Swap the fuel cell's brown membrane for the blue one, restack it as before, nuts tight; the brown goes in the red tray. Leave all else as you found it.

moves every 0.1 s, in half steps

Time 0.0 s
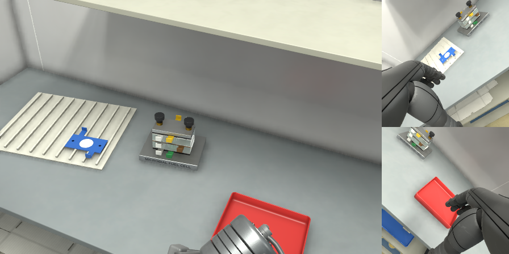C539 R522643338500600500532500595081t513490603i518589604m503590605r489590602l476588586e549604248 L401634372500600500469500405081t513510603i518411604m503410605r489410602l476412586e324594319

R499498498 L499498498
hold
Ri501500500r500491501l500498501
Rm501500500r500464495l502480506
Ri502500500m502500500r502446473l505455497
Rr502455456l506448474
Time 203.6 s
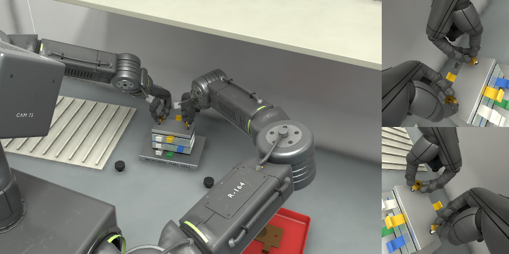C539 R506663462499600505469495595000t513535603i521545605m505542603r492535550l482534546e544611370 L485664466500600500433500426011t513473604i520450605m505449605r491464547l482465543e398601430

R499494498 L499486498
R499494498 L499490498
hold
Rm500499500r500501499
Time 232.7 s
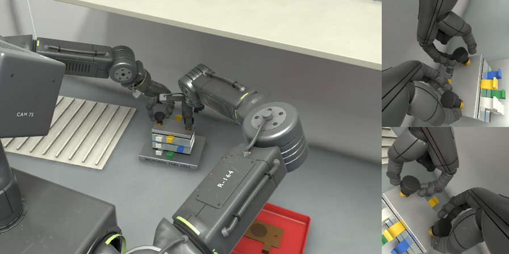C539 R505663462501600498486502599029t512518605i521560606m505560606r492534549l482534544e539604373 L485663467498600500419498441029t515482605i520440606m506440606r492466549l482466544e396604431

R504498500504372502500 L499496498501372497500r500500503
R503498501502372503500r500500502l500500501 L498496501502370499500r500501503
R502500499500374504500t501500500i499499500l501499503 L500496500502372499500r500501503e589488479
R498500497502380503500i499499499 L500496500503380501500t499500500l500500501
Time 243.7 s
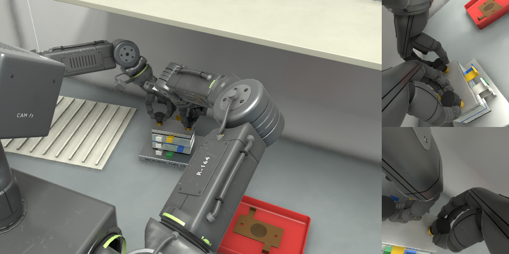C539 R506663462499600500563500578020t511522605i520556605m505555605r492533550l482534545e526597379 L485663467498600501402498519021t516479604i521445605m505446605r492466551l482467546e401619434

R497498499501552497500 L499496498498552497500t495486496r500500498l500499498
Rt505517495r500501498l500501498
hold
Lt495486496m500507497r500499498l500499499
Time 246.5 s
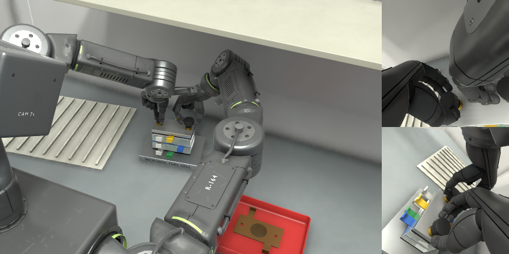C539 R506663462500600500403500525027t512520605i520559606m505559606r492533555l482532550e526621385 L485663467500600500524500403027t513481605i520441605m505441605r492467555l482467550e421596423

R499498498499542498500t500506500 L497498499500542500500
R499498498499580498500t500501500i500494500m500494500e579472445 L497500499500580500500t499500500i500505500m500505500e426510529
R498498497502610499500t501505499i500497499m500498499 L499500498500610500500i499505500m501500500
R498498497503622501500t501511497i499494498m500496498r500501499l500501498 L498500497499622498500t499495499i499501500m500502499
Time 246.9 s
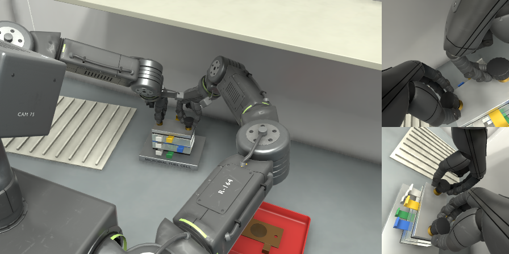C539 R506663462502600499424502565022t512521605i520556606m505556606r492533555l482532550e537617378 L485663467499600499479499402024t513481605i520445606m505444606r491467555l482467550e411596426

R498498497504626502500t502517495i499492497m500494497r500500497l500500498e525404456 L498498497499628498500t500488497i499503499m500504498r500499499l500500499
R498498497504626502500t502517495m500493497l501500498 L497498499499628498500t501483496i499506498m500507497r500500497l500500498
R498498497504626502500t502518495i498491498l501500498e454392496 L497496499501628497500t501483495i499508497m500508497
R498498497502628503500t503517495m500493497r500500498l501500498e450436513 L498496501501628497500r500500498l501500498
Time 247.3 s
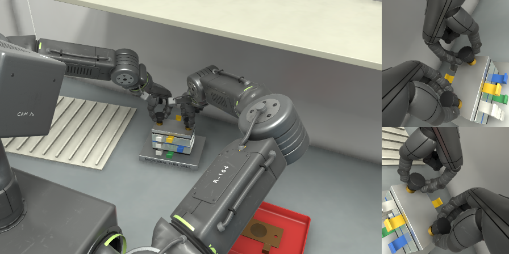C539 R506663462501600499487501599020t511523605i520555606m505556605r492533552l483533548e537600372 L485663467498600499419497442021t514478604i520445605m505444605r491467553l482467548e397603431

R499498498503628501500t504517495r500500498l500500498e444468527 L499496503502628496500t500485496r500500498l501500498
R498498501503630501500e440494539 L499496503501628497500r500500498
R498496501503630498500t505516496i499490497m499491497r500500498l500500498e434514550 L499496503500628496500r500500498l500500498
R498496501503622498500 L500496500498622497500
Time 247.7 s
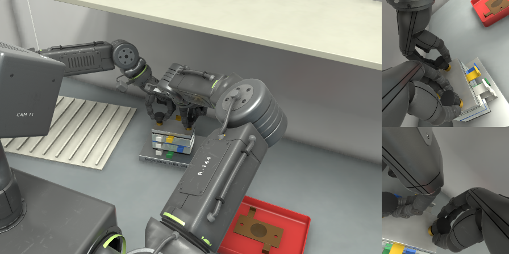C539 R506663462499600500557501582020t512522605i520555606m505556605r492533550l483533546e528596377 L485663467497600501401497512020t516478605i520444605m505445605r491467551l482467546e398617434

R497496499501588497500 L500496500497588495500t496485496r500500498l500500498
Rt504517495m500493498r499501498l500501498 L499496498498548497500
hold
R497498499500506500500 L499496498500506500500t494485496i499509498r500499498l500499498
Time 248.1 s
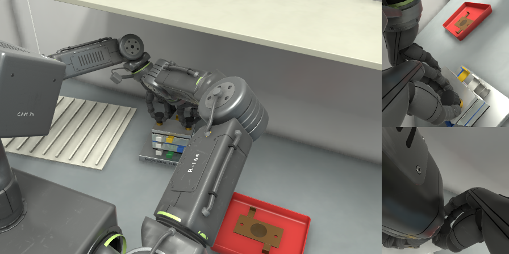C539 R506663462500600500578500562020t511522605i521555606m505555606r492534548l482534544e522598382 L485663467500600500408500540020t516478605i520444605m505445605r492467549l482467545e407622433

R497498499 Le510496497
hold
Rt505517495m500493497r500501499l500501499
hold
Lr500499499l500499500
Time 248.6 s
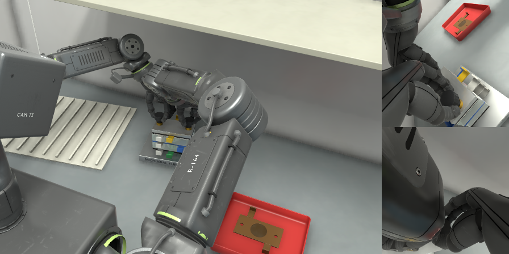C539 R506663462500600501579500562020t511522605i521555606m505555606r492535547l482535543e521598382 L485663467500600500409500541020t515478605i521445606m505445605r492465547l482465543e407621433

Rt503509498i499496499m500496499 Lt498493498i499504499m500504499r500499500
Rt499500500i500500501m500500501r500499501l500499501 L500496500500498500500t499500500i500501500m500501500r500501500l500501500
R497498499500478500500t500499500i500501500m500501500 L500496500500476500500t500501500i500499500m500499500r500501500l500501500
R497498499498438501500t500499500i500502500m500502500e553514476 L500498500501438502500t500501500i500498500m500498500e447476505
R499498498498402501500t501498500i500502499m500502499 L499498498501402502500t500502500i500498500m500497500
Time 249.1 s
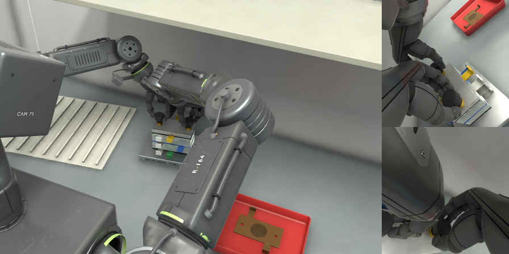C539 R505663463500600500565500576025t511520605i521556606m505558606r492534548l482534544e524598381 L485663468499600501402499522024t515480605i522442606m505443606r492466547l481466543e404620434

R500498496500382500500t501498500i500503500m500503500 L500498496500382500500t500502500i500498500m500497500
R501498495502376499500t500497500i500503500m500503500 L500498493501376497500t500502500e462412487
R501498495503374501500 L500496493500374496500
R502498496501372502500t500499500r500500503l500500501 L499498494500374496500t499500500i499499500m500499500r500500502l501500501
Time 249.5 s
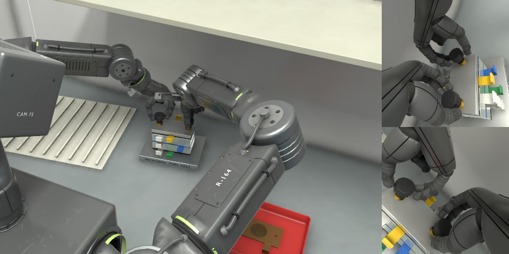C539 R505663462500600499499501600030t511517605i521560606m505560606r492534548l482534544e538603374 L485663467498600500412498452029t515482605i522440606m505441606r492466547l481466543e396606432

R503498498501372502500t501501500m500500499l501499503 L500498496501372497500
R504498500501372502500r500499503 L499498498501372497500r500499504e578436467
R503498501502372503500i499500500r500501504l501499505 L498496501502370499500t499500500r500500503l500501504
R499498498502376503500m501499500r500500503e450562550 L498496501502374499500r500501503l500501503
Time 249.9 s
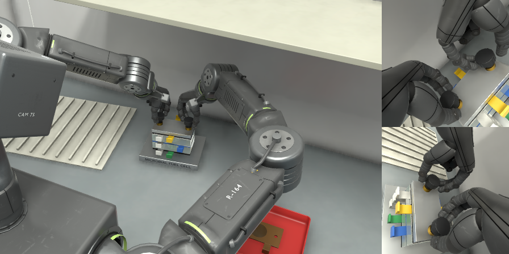C539 R506663462501600498432502574029t512518605i520560606m505560605r492534553l482532548e541617374 L485663467500600499467499406029t514482605i521440606m505440606r492466551l482467546e406594427

R498498497502382503500r500501503 L499496498503380501500t499500500r500501503
R495500496502394503500r500500502e394514573 L498496497503394501500r500500502l500500501
R495500496501428502500 L499496494501428502500t499498499i499501499r500500502l500500501
R496496498503462501500t500501500 Ll500500501
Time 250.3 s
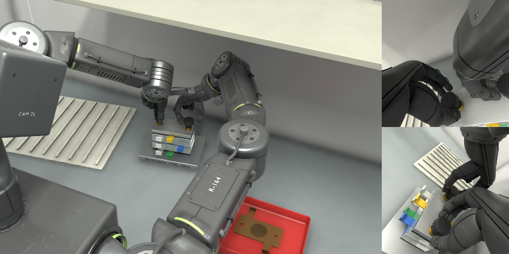C539 R506664462499600499404500528029t512518605i520560606m506559605r492534555l482532550e528621384 L485663467500600500521500402029t512482605i520440605m505440606r492467554l482467548e419594423

Lr500500501l500500501
Lt500499500l501500502
hold
Rt500502500i500498500 L499500498m500501499r500499501
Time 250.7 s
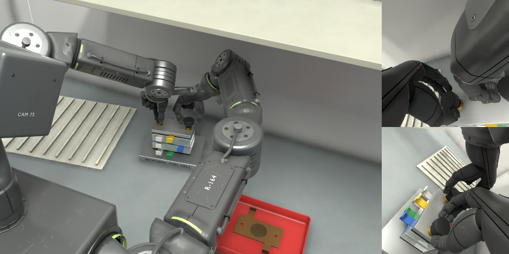C539 R506663462500600500403500524028t512519605i520560606m506559605r492534555l482532550e526621385 L485663467500600500524500403028t512481604i520441605m505440606r492467555l482467549e421594422

Rt500507500i500494500m500495500 Lt500496500i500504500m500506499l500500501
Ri500494500 Lt500495500m500505500r500500501
R498498497499526498500t500501500m500495500 L499498498500524500500t501500500m500504500
R498500497499564498500t501506499i500496499m500499500e573478454 L499500498500562500500t500499500i500499500m500501500e442512527
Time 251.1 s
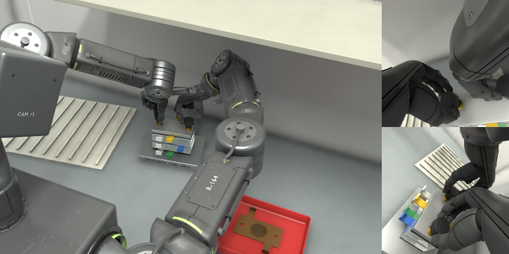C539 R506663462501600500405501532023t512521606i520556606m506556606r492534555l482532550e527621385 L485663467499600499517500401024t513480605i520444605m505444606r492466556l482467550e421594422

R498500497500598500500t501512497i499494498m499497498r500500499l500501499 L499500498500596500500t501493499i500502500m500503499r500500499l500500499
R500500496503616501500t502518494i499492497m499495497r500500497l500500498 L499500498499616498500t500487497i499505499m500505498r500500497l500500498
R497498495504624502500t502519494i498491497m500494497e543414447 L499498498499624498500t500486497m500506498
R495498496504626502500i498490497m500494498l501500498 L500498500499628498500t500486496i499505498m500506497l501500498
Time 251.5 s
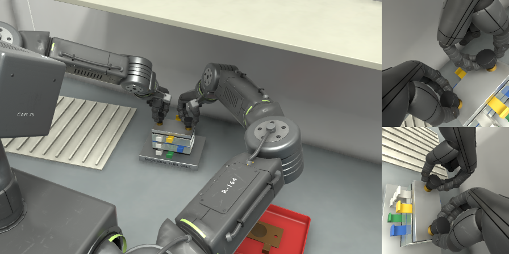C539 R506663462502600499445502583020t511523605i520556605m505555605r492534553l482533548e540612374 L485663467498600499453498412021t513478605i519444605m505444605r492466553l482467548e405597428

R496498498502626503500t503517495r500500498l501501498 L498498501501628497500t501486496i500506498m500507497r500500498l501500498
R496498498502626503500r500500498e447412505 L498498501501628497500r500500498
R499498498501626502500e453460518 L498498501501626497500r500500498l500500498
R499498498503628501500t506517495i499491498r500500498l500500498e452494532 L499496503501626497500i499505499r500500498l500500498
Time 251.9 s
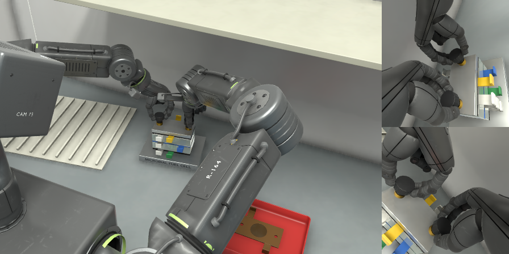C539 R506664462499600498514502599020t510523604i520556605m505556605r492534551l483534546e534596373 L485663467498600499406498466021t514478604i520445605m505445605r492467551l482467546e395608432

R498498501503630498500e445516545 L501496502501628497500
R498496501503630498500 L500498500500630496500t498485496r500500498l500500498
R498498501501608497500r500501498l500500498 L501498497500608496500e585542495
R497498499501568497500 L501498497498568497500t495485495m500505498r500499498l500499498
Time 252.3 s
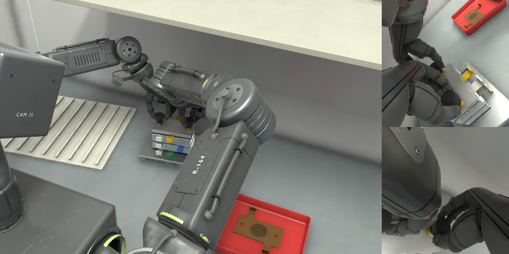C539 R506663462499600500573500568020t511522605i521555606m505555605r492534549l482534544e525598380 L485663467499600500405499533021t516478605i520444605m505445605r492467549l482467544e403620434

R497498499 L501498497499532498500
hold
Rt506518495i498491497r499501499l500501500
Lt495486496r499499499l500499500
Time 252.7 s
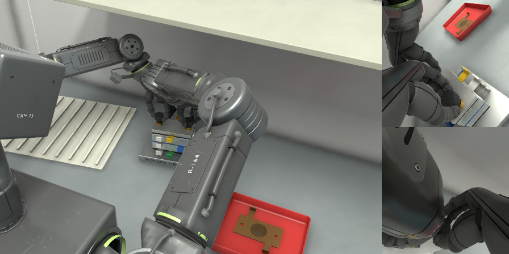C539 R506663462500600501578499562020t511523605i520555606m505555605r492535548l482534543e522598382 L485663467500600500409500540021t515478604i520444605m505445605r492466548l482466543e407621433

Rt505513497i498493498m500496498 Lt496490498i499505499m500504499
Rt502505499i500498499m500498499r501500500 Lt499497500i500502500m500501500r500499500
R497498499500494500500t500499500i501500500m500501500r501499501l500499500 L500498500501492502500t501500500i500499500m500499500r501501501l500501500
R497498499498460501500t500499500i501501500m500501500 L500498500501458502500t500501500i500498500m500499500
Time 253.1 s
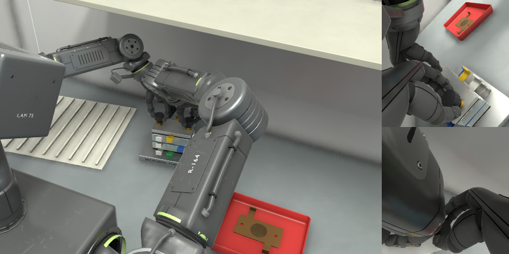C539 R506663462500600501577499564023t510521605i521556606m505556605r492535548l482534543e522598382 L485663467500600500407500538023t516479605i521443606m505444605r492466548l482466543e407621433

R497498499498420501500t500498500i500502500m500502500 L499498498499420503500t499501500i500498500m500498500
R498498497498390501500t501498500i500503500m500502500 L497498495501390502500t499501500i500499500m500498500e429442502
R500498496500378500500t500498500i500503500m500503500 L499496491500378500500
R501498495501374502500t500498500 L499498491501376497500
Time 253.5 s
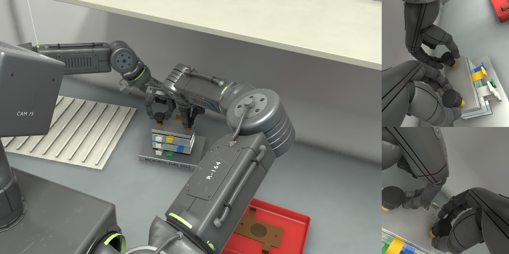C539 R505664462500600499527501596028t511518605i521559606m505559605r492535548l482533543e533600376 L485663467498600500403498477026t515481605i521441606m505442605r493466548l482466543e396612433

R502498496501372502500 L500498493500374496500e516396472
R503498498503372501500t501500500i499501500m500499500r500500502l500500502 L500498496501374497500
R504498500504372502500m500499500r500499503 L499498498501372497500
R504498500502372503500t502501500i499500500l501499505 L500496500502372499500m500499500r500500501l500500501e578464476
